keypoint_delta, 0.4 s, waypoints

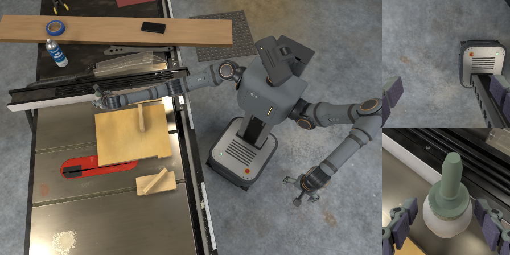R -493 1382 816, -54 68 49, 67 0 74, 75. L 450 1232 271, 0 100 0, -81 0 58, 106. Camera 1460, 0 91 42, 100 0 0

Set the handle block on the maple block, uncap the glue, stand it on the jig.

R500500500520500522481500479 L500500500500500500500500500
